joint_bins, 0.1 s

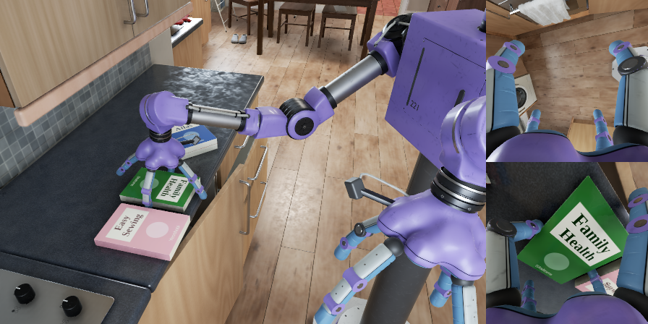R joints 51 -3 56 38 -125 -17, 771 -238 19, 11 -6 -99, 47 88 0, 133, tips 0 -72 179, 135 0 166, 0 80 179, -134 0 167. L joints 10 116 131 -105 85 -67, 461 412 273, 30 11 -95, 14 -99 -7, 195, tips 0 110 179, 110 0 179, 0 -110 179, -110 0 179. Camera 729 654 740, -19 -78 -59, -97 23 0

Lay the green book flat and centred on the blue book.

128 128 128 128 128 128 154 128 128 128 126 128 130 128 128 128 130 128 129 128 128 128 128 128 128 255 128 128 128 128 128 128 128 128 128 128 128 128
